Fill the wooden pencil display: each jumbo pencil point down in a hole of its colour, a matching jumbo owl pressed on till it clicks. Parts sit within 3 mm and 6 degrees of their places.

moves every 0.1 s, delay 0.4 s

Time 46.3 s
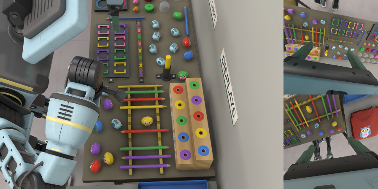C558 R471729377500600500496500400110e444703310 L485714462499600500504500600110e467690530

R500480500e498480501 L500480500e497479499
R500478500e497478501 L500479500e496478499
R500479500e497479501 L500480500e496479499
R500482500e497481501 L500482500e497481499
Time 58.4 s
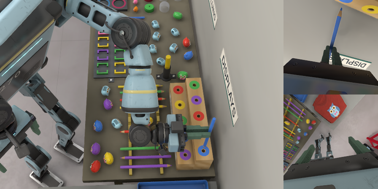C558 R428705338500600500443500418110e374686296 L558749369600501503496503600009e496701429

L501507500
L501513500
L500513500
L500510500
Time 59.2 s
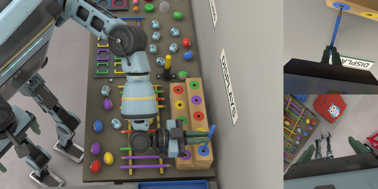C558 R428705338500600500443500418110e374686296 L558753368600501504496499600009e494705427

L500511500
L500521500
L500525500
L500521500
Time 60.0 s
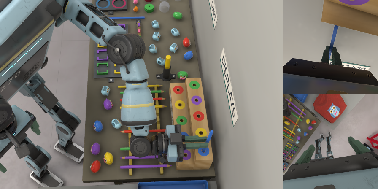C558 R428705338500600500443500418110e374686296 L558763368600500504496499600010e493713425

hold
L498500500
L489500500496500501500
L478501501489500502500
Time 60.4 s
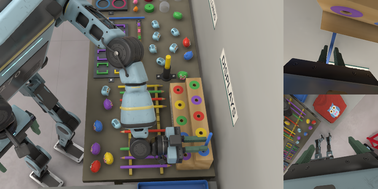C558 R428705338500600500443500418110e374686296 L558765368600500504496499600021e492716425

L470503506474499506500
L466506512460497509500
L469508521454495510500
L474511529453493510500
L478512532454491510500
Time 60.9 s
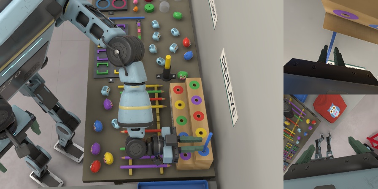C558 R428705338500600500443500418110e374686296 L555765368600502504496504600021e492714425

L479512532455489510500
L480511532457487510500e515505529
L480512532458485510500e512500525
L479511531458483509500e510500524
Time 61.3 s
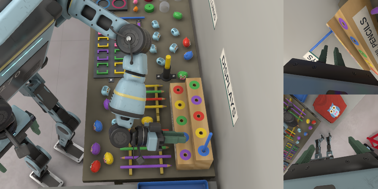C558 R428705338500600500443500418110e374686296 L541768375599517503487558580021e501712435

L479511532459482509500e509501526
L479512532460480510500e508500525
L478512532460478510500e507502526
L478511531461477510500e506504527
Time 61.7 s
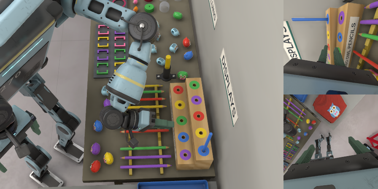C558 R428705338500600500443500418110e374687296 L530774391593536503464592515021e508715449

L479511531463475510500e505507528
L479513531464473510500e503511528
L479516530464471510500e502510528
L483519523468473509500e501508522
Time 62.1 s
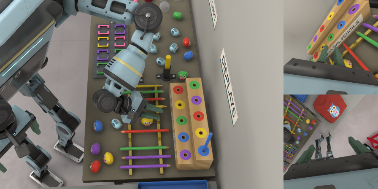C558 R428705338500600500443500418110e374686296 L520779405586551503458574448021e511716461

L491521512475478507500e500507513
L496517505485485505500e499507507
L499507501494493502500e500503503
hold
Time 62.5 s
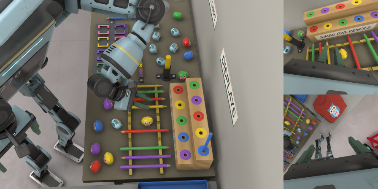C558 R428705338500600500443500418110e374686296 L511784419576565503481527405021e513719473

hold
hold
L500508500
L500517500
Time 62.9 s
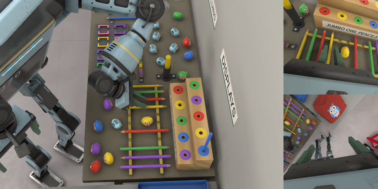C558 R428705338500600500443500418110e374686296 L508791422570571503503501400021e512722477

L500518500
L500515500
L500510500
L500504499500501500487
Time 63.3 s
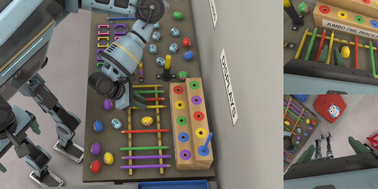C558 R428705338500600500443500418110e374686296 L508792422571571503503501400021e512723477

hold
hold
hold
L500498500
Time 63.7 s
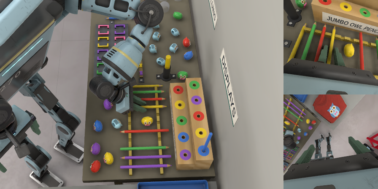C558 R428705338500600500443500418110e374686296 L508799422571571503503501400021e511727476

L500487500505505500500
L501474500512512500500e505476497
L505464497523523501500e506461494
L510459493533532501500e505451492
L517460487536535501500e501449490
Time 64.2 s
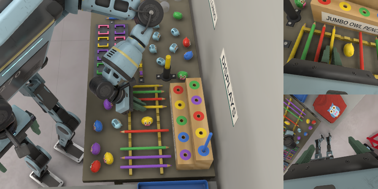C558 R428705338500600500443500418110e374686296 L508798422571571503503501400009e511727476

L522465483537536501500e498451490
L527469481536536501500e495456491
L529474479535535501500e494463492
L529475478534534501500e492466489
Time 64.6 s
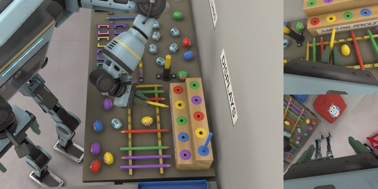C558 R428705338500600500443500418110e374686296 L510784420571571503470533410009e514711474

L528476478534534501500
L529478478534534501500
L530480478534534501500
L530482478533533501500
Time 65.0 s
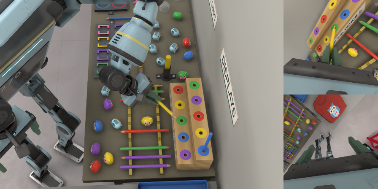C558 R428705338500600500443500418110e374687296 L522770412571571503434567466009e512692470

L531485478532532501500
L531488477532532501500e491490481
L531491477531532501500
L530492477530531501500
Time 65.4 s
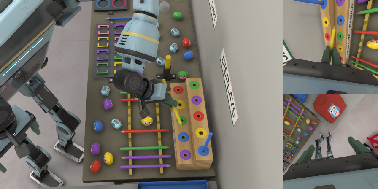C558 R428705338500600500443500418110e374686296 L533761403571571503432567529009e508680464

L526496480527528500500e500512486
L522498483523523500500e505521493
L514499490514514500500e506519497
L505499497505505500500
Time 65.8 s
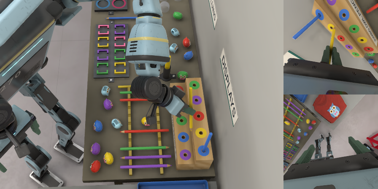C558 R428705338500600500443500418110e374686296 L549755392570571503464532588009e504676456

hold
hold
L499510500e503508501
L500520499e505519501
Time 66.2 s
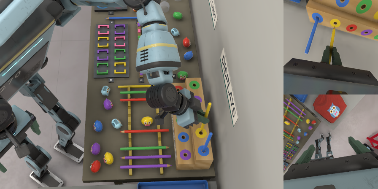C558 R428705338500600500443500418110e374686296 L558754385570571503494501600009e505683452

L500527500e505521500
L500527500e503518498
L499527500500501500500e503519498
L500520499e504521500
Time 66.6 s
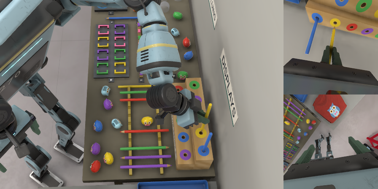C558 R428705338500600500443500418110e374686296 L558755385571571503496499600009e506684452

L500513500
L500506500500500500511
hold
hold
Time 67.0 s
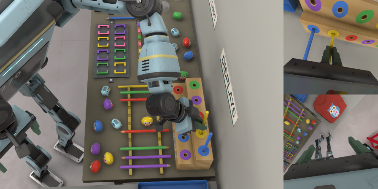C558 R428705338500600500443500418110e374686296 L558767385571571503497499600009e508693451

L500501500
L498501500
L490501500500500502500
L481500500500500504500
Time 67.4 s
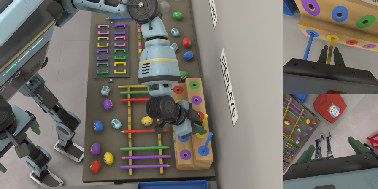C558 R428705338500600500443500418110e374686296 L558770385571571503497499600020e508697452

L477502500500500510500
L475505500499500515500
L476507502499500517500
L476508503500500518500
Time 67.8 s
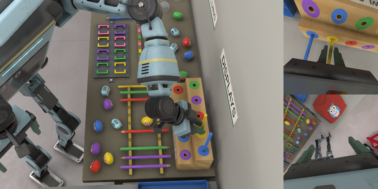C558 R428705338500600500443500418110e374686296 L556771385570572503497499600020e508697452

L477510504500500518500
L478511505500500518500
L478512506500500518500
L479512506499500517500
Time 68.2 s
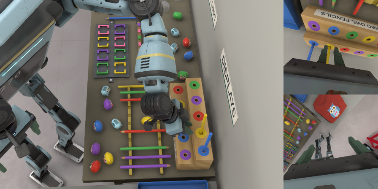C558 R428705338500600500443500418110e374686296 L546772385555584502497500600020e509696455

L479513506499500517500
L479512507500500518500
L478512507500500518500
L479511506500500517500
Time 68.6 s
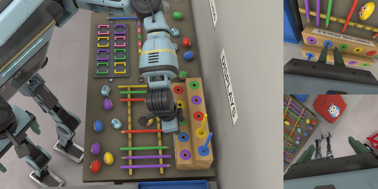C558 R428705338500600500443500418110e374686296 L535777387530595502497499600020e511699458

L479511507500500517500
L479511507500500518500
L479511507500500518500
L479510506499500517500
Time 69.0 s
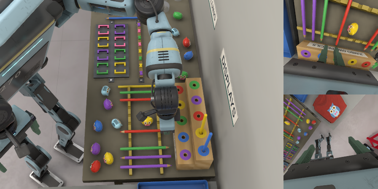C558 R428705338500600500443500418110e374686296 L526782390503600501497499600020e512705462

L479509506499499517500
L480509506500499517500
L483507505500500514500
L488505503499501510500
